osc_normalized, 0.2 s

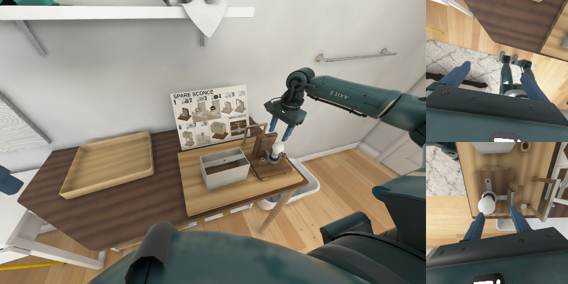R 448 -410 210, 0 1 -100, 98 19 0, 56. L 311 293 378, 0 0 -100, 0 -100 0, 110. Base. Camera 109 -26 572, 70 -23 -68, -31 -95 0

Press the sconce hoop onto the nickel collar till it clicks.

[0.104, -0.002, 0.002, -0.006, -0.002, 0.537, -0.02, 0.000, 0.000, 0.000, 0.000, 0.000, 0.000, -1.00, 0.000, 0.000, 0.000]
